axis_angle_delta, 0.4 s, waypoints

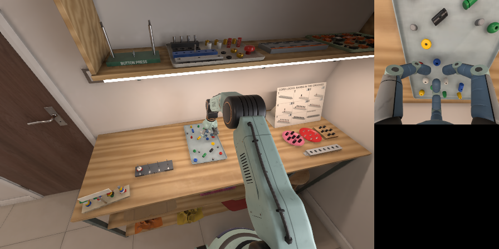R 632 -45 55, 0 0 -100, 45 89 0, 26, tips 0 -21 132, 18 11 132, -18 10 132. Base. Camera 48 197 774, 70 -11 -71, -16 -99 0

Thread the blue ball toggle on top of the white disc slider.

position: -0.1 0.1 -4.7; thumb: 0.0 0.0 0.0; index: 0.1 -0.1 0.0; middle: -0.1 0.0 0.0
base: 0.0 0.0 0.0
